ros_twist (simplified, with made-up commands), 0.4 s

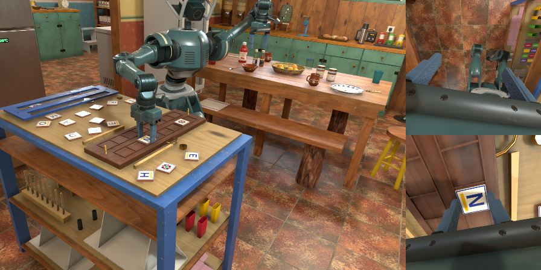R 495 -581 52, 0 0 -100, 97 24 0, 49. L 349 228 310, 0 0 -100, 0 -100 0, 110. Base. Camera 1346 -1134 557, -64 64 -43, 68 73 7

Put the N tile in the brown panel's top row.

right_twist: {linear: {x: 0.000, y: 0.000, z: -0.003}, angular: {x: 0.00, y: 0.00, z: 0.00}}
right_gripper: {position: 0.060}
left_twist: {linear: {x: 0.000, y: 0.000, z: 0.000}, angular: {x: 0.00, y: 0.00, z: 0.00}}
left_gripper: {position: 0.110}
cmd_vel: {linear: {x: 0.000, y: 0.000}, angular: {z: 0.000}}
